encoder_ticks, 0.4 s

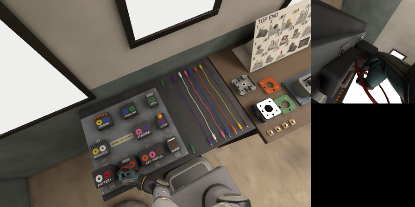R joints -65 38 -14 137 8 -69 -69, 380 319 70, 94 10 -32, -10 99 4, 2, tips 14 28 90, 15 47 92, 6 38 53. Torso joints 583. Base. Camera 282 130 901, 35 -11 -93, -45 -89 -6
1305,2476,1894,3610,2141,1259,1262,2,14,28,90,15,47,92,6,38,53,583,0,0,2048

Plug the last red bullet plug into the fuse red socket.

1306,2477,1894,3610,2140,1259,1264,0,15,37,86,17,38,87,6,38,53,583,0,0,2048
